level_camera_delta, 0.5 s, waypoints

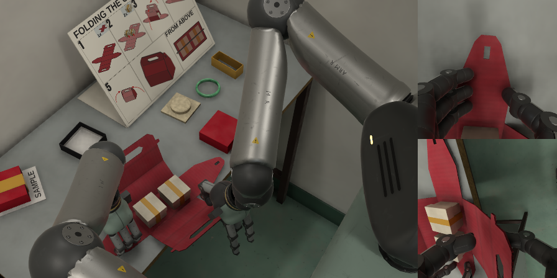R 11 1013 578, -30 91 30, 62 42 -66, 23, tips 0 -22 128, 23 100 131, 0 19 131, -23 100 132. L -214 1069 545, 0 100 0, -69 0 72, 35, tips 0 27 145, 23 -25 147, 0 -25 146, -23 -25 146. Base. Camera 1089, 0 79 61, 100 0 0

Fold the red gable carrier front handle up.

R483479518500500500479t500511496i500498502m500486493r500498502 L501512499500501498497t500497500i500506500m500500500r500500500 B500500500
